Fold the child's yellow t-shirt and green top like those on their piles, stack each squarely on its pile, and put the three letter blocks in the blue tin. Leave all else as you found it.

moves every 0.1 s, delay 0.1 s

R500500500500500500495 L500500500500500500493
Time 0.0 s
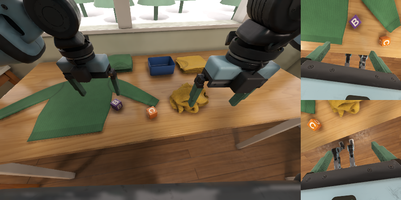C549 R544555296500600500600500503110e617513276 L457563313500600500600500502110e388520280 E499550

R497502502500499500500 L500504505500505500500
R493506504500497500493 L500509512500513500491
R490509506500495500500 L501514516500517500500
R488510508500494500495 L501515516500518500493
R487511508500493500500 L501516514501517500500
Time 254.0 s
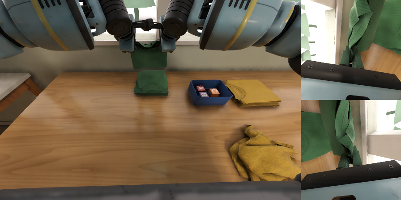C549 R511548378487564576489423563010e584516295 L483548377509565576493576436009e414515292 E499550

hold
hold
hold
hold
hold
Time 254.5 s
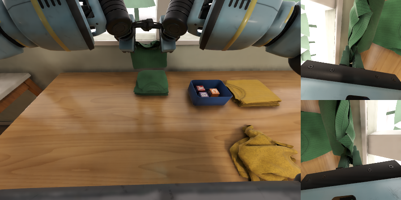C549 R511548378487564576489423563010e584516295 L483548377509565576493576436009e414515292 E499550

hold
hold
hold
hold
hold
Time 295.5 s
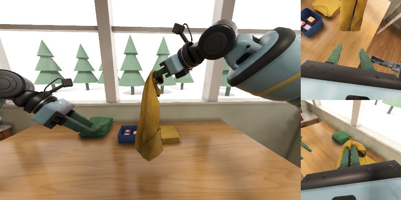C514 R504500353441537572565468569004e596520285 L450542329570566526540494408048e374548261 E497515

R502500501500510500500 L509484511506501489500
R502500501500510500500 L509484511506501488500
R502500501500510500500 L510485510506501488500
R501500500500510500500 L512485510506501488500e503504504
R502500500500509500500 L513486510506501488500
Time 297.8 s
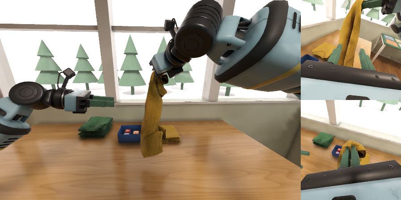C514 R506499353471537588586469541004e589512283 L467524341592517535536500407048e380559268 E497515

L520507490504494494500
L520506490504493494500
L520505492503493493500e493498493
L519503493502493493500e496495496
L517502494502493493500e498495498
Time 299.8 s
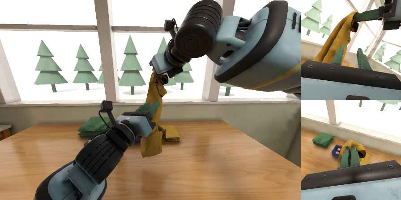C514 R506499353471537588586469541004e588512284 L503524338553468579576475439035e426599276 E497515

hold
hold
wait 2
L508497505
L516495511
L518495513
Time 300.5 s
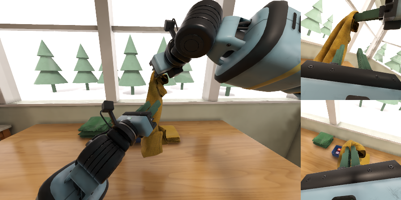C514 R506499353471537588586469541004e589512284 L505523338553468579576475439035e427598277 E497515

L515496512
L510496510
L506498510
L503499510
L501498509
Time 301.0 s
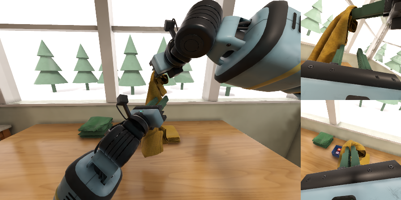C514 R506499353471537588586469541004e589512284 L512521345553468579576475439035e434595280 E497515

L500498508
L500499507
L501499507e499495503
L502498507e500494503
L503498508e503495503
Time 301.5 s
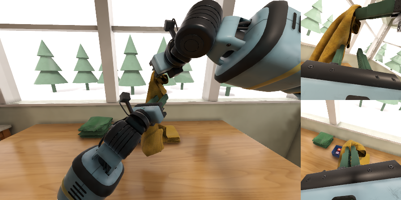C514 R506499353471537588586469541004e589512284 L512520350553468579576475439035e435592281 E497515

L505497507e505495503
L506497507e506494503
L507496506e507494503
L505497504e505496502
Le502499501
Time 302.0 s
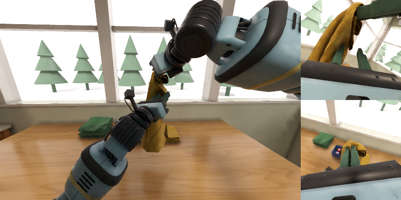C514 R506499353471537588586469541004e589512284 L515519353553468579576475439035e438589283 E497515

hold
hold
hold
hold
hold
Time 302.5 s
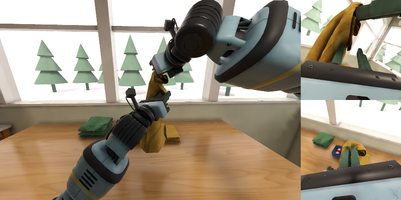C514 R506499353471537588586469541004e589512284 L516518354553468579576475439035e438589283 E497515

hold
hold
hold
hold
hold
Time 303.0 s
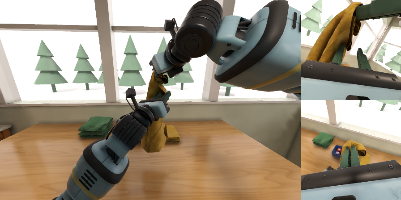C514 R506499353471537588586469541004e589512284 L516518354553468579576475439035e438589283 E497515

hold
hold
hold
hold
hold
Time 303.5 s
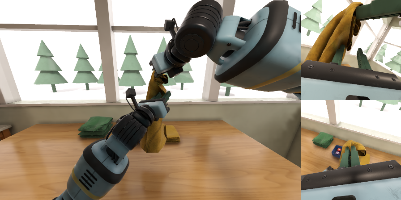C514 R506499353471537588586469541004e589512284 L516518354553468579576475439035e438589283 E497515

hold
hold
hold
hold
hold
hold
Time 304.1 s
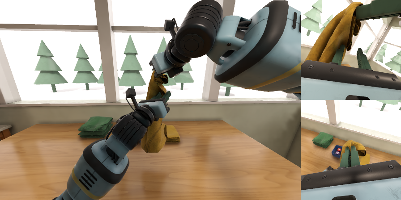C514 R506499353471537588586469541004e589512284 L516518354553468579576475439035e438589283 E497515

hold
R500500500497500502500 L501500500
R500500500494500504500 L502499501
R500500500492500505500 L503498502
R500500500492500506500e497497500 L504498502
R500500500491500506500 L504498502
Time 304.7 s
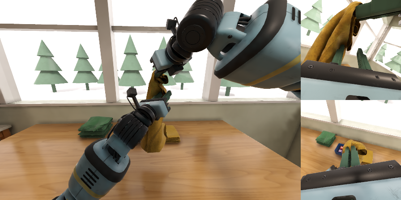C514 R506499353469545584588479544004e588511284 L517518354553468579576475439035e439589283 E497515

R500500500491500506500 L504498501
R500500500492500506500 L503499501
R500500499493500505500 L502499502
R500500499496500503500 L501499501
hold
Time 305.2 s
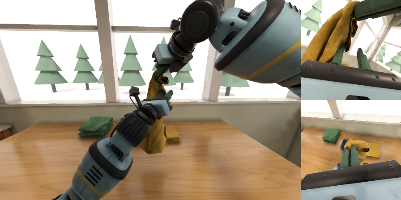C514 R506499353464552577589493546004e586512284 L518517355553468579576475439035e440588283 E497515

hold
hold
hold
hold
hold
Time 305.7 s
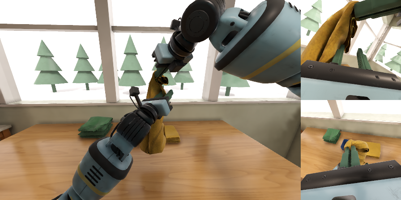C514 R506499353464552577589494546004e586512284 L518517355553468579576475439035e440588283 E497515

hold
hold
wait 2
L501499502
L502499503500500500493
L501499503
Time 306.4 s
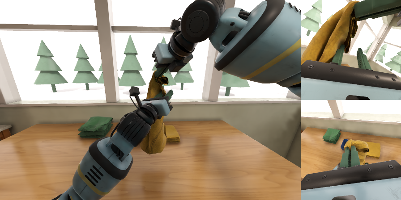C514 R506499353464552577589494546004e586512284 L518517355553468579576475439035e440587284 E497515

L498500502500500500492
L497501502
L497501502500500500493
L497501503
L497501502500500500493
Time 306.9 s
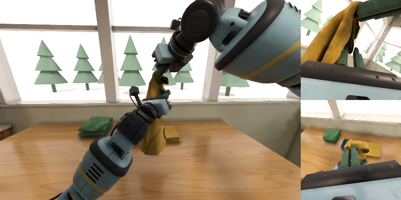C514 R506499353464552577589494546004e586512284 L518517357553468579576475439014e440587284 E497515

L497501502
L497501502500500500495
L498501502
L498501502
hold
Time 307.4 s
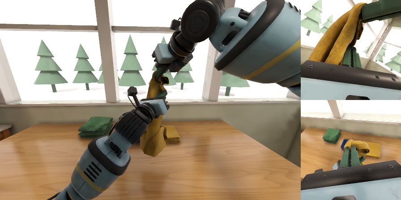C514 R506499353464552577589494546004e586512284 L516518358553468579576475439002e438587284 E497515

hold
L500500500
hold
hold
hold
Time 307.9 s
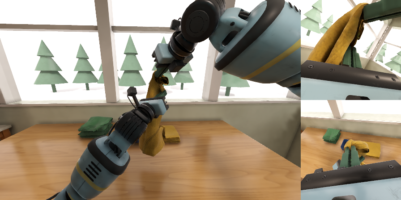C514 R506499353464552577589494546004e586512284 L516518358553468579576475439002e438587284 E497515

hold
hold
hold
hold
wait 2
R500500500500500500509
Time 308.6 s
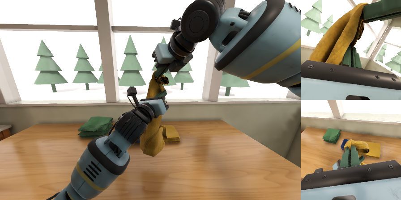C514 R506499353464552577589494546004e586512284 L516518358553468579576475439002e438587284 E497515

hold
hold
hold
R500500500500500500513
hold
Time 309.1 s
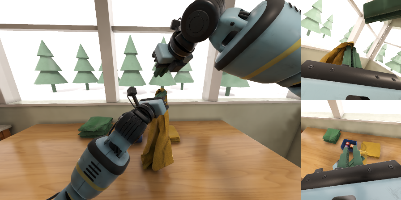C514 R506499353464552577589494546020e586512284 L516518358553468579576475439002e438587284 E497515

hold
hold
R500499500500500500505
R503495497
R507491493500500500504
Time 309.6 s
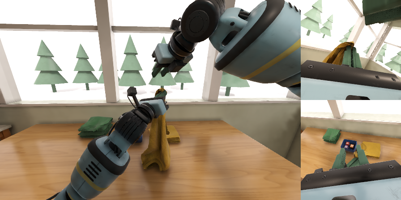C514 R506499353464552577589494546031e586511284 L516518358553468579576475439002e438587284 E497515

R513486488
R517483485500500500505
R520485484
R521491485
R524498487501498500500e524502490
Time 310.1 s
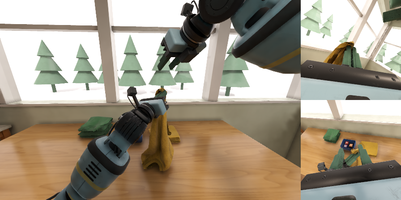C514 R514492346464552577589494546040e593509280 L516518358553468579576475439002e438587284 E497515

R527503487502496500500
R531508487503493500500 L499499499499500501500
R533513487504491499503 L497499499497501503500
R535517487505489499500 L495499499496502505500
R534518487505488500500 L493497498495502507500
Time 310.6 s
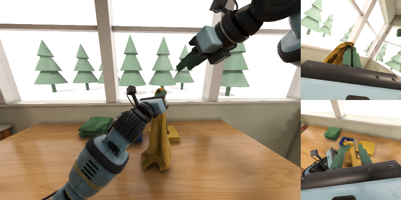C514 R529495339457549576584491553042e609516275 L515518358554471579576476439002e436585284 E497515

R532519488504488500500 L492497497493503509500
R528520489504488499500 L491496497492503510500
R520521492503489499500e525522480 L491496497491504510500e474465506
R514521495502491500500 L491495497491504511500
R508520497501493500500 L491494498493504510500
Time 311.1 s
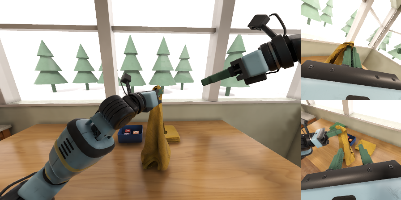C514 R546506333440543568569485571043e629534263 L510516356562493578576480438002e421567288 E497515

R504520498500495500500 L493494499494503509500
R502520499500495501500 L494494499494503509500
R502521500500495501500 L495492499495503509500
R503522500500495501500 L496491500495503508500
R502522499500495501500 L497490500495503508500
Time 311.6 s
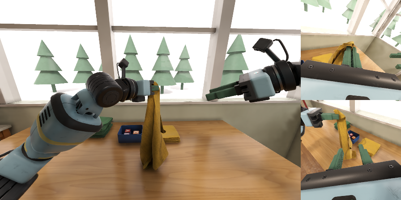C514 R548516332434541562562485577043e633540260 L507513356566511574575486435002e417556289 E497515

R502522500500495501500 L496489500496503508500
R501523500500495502500 L496488499496503508500
R501525501499496502500 L496487499496503508500
R501525501499497502500 L497486499496503508500
R501525502500497502500e506508490 L497485500496503508500
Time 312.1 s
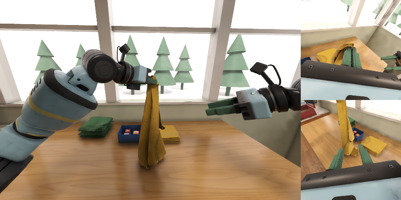C514 R549531333427540555555487582043e637548254 L505506356567529568573492432002e419541289 E497515

R501526503500497503500 L497484500497503507500
R501527503499497503500 L497483500497503507500
R501527504499497503500 L498482500497502508500
R501527505500498503500 L498480500497503508500
R501525505500499503500 L499483499498503507500
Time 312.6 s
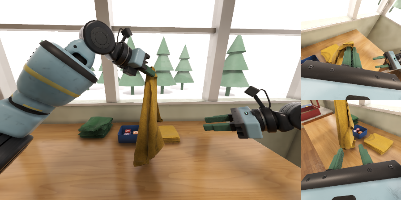C514 R549545334422536551551490585043e639554251 L503497356566543562569498428002e426527287 E497515

R500515503 L499490500499501504500
hold
L499500500500500500500
R500500500 L500500500
hold
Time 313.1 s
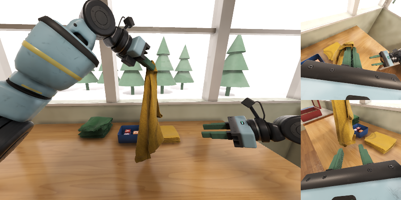C514 R549551336421534550551492586043e639555250 L503493356565547560568500427002e429523286 E497515

hold
hold
hold
hold
hold
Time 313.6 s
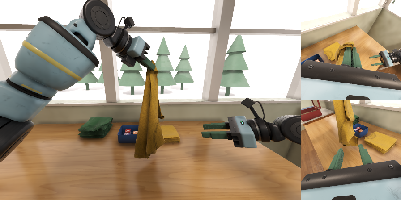C514 R549551336421534550551492586043e639556250 L503493356565547560568500427002e429523286 E497515

hold
hold
hold
hold
hold
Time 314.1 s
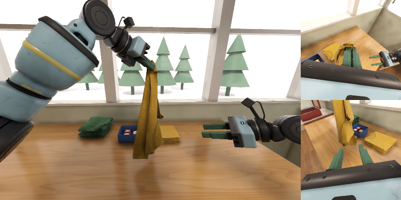C514 R549551336421534550551492586043e639556250 L503493356565547560568500427002e429523286 E497515

hold
hold
hold
hold
hold
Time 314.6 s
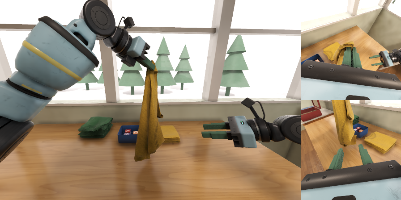C514 R549551336421534550551492586043e639556250 L503493356565547560568500427002e429523286 E497515

hold
hold
hold
hold
hold
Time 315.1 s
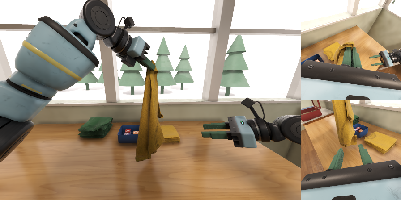C514 R549551336421534550551492586043e639556250 L503493356565547560568500427002e429523286 E497515

hold
hold
hold
hold
hold
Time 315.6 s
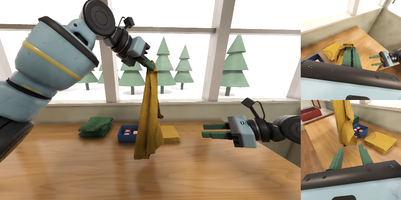C514 R549551336421534550551492586043e639556250 L503493356565547560568500427002e429523286 E497515

hold
hold
hold
R490496506501502503500
R480493511503504506500
R476492513504504506500
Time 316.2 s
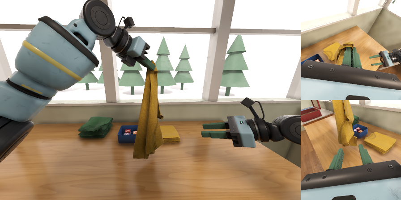C514 R546550337421531552553492585043e638556253 L503493356565547560568500427002e429523286 E497515

R478492513503504506500e492498515
R480493512503504506500
R480493512503504506500
R480494512503503505500
R481494513503503504500
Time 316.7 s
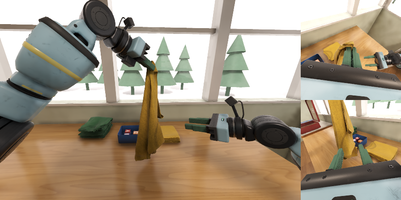C514 R534546344422519559559494580043e632556262 L503494356565547560568500427002e428524286 E497515

R482496513502502503500
R482497512502502503500
R483498512
R484499512501501501500
R484500512
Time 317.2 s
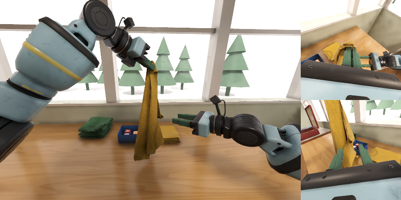C514 R524544351423513563562494578043e625559271 L503494356565547560568500427002e429524286 E497515

R484501512
R484501511
R485501511
R486502512e487499512
R487503512e489498510
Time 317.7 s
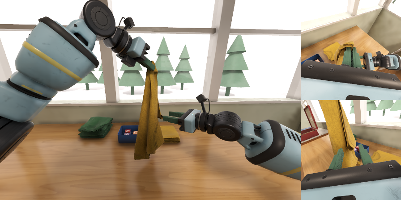C514 R516544357423512563563494578043e618560278 L503494356565547560568500427002e429524286 E497515

R487503512
R488503511
R493502507
hold
hold
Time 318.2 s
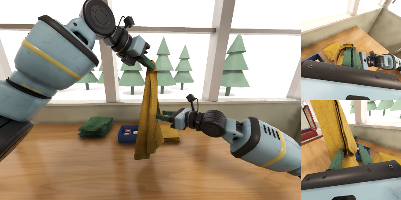C514 R510545362423512563563494578043e612559282 L503493356565547560568500427002e429523286 E497515

hold
hold
hold
hold
hold
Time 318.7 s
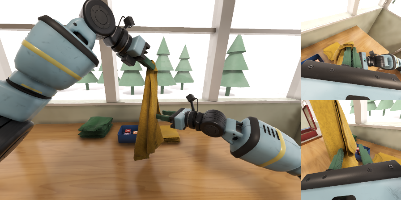C514 R510545362423512563563494578043e612559282 L503493356565547560568500427002e429523286 E497515

hold
hold
hold
hold
hold
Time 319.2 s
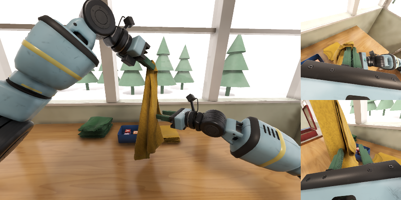C514 R510545362423512563563494578043e612559282 L503493356565547560568500427002e429523286 E497515

hold
hold
hold
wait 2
R500500500500500500492
hold
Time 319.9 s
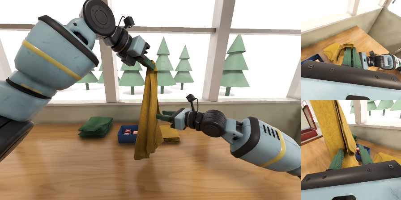C514 R510545362423512563563494578035e612559282 L503493356565547560568500427002e429523286 E497515

hold
hold
R501500499500500500491
hold
hold
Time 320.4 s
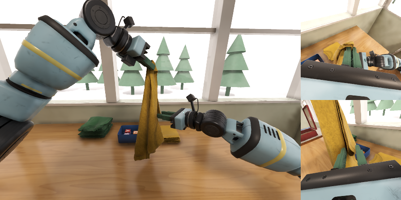C514 R510545362423512563563494578026e612559282 L503493356565547560568500427002e429523286 E497515

hold
R500500500500500500492
hold
R501500500
hold
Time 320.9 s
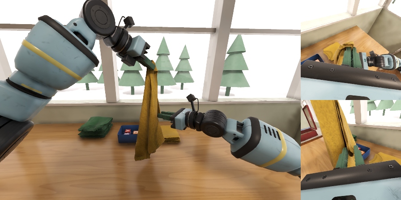C514 R510545362423512563563494578018e613559282 L503493356565547560568500427002e429523286 E497515

R500500500
hold
hold
hold
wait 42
R500500500500500500491
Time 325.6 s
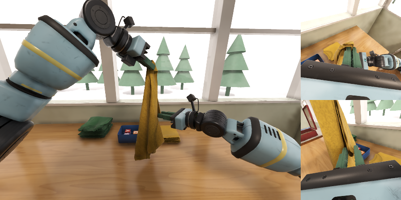C514 R510545362423512563563494578018e612559282 L503493356565547560568500427002e429523286 E497515

hold
hold
R501500500
R501500500500500500495
hold
hold
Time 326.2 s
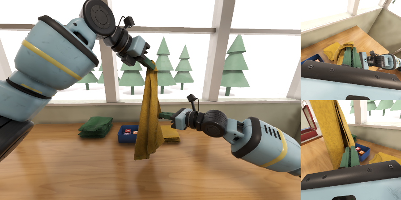C514 R511545362423512563563494578003e613559282 L503493356565547560568500427002e429523286 E497515

hold
hold
hold
hold
hold
hold
R500500499
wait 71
R505499499500501495500 L496500499501501503500
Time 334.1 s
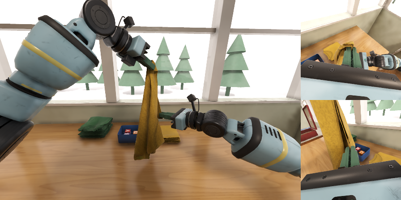C514 R511545362423512563563494578003e613559282 L503493356565547560568500427002e429523286 E497515

R510497498501502490500 L492501499502501507500
R512495497501503488500 L490501499503501509500
R512496497501503488500 L491501499503501509500
R511495498501502487500 L491502499502501509500
R511494498500502487500 L490503499502501509500
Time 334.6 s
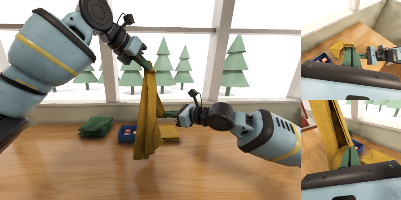C514 R516543361430527567563479575003e615552281 L498494355558554561565513426002e428520285 E497515

R510493498500502488500 L490502498502502510500
R509492497501501488500 L490502498502502510500
R509492497501501487500 L491503499502501510500
R509492497500501487500 L490503499502501510500
R507491497500501487500 L490502498502502510500
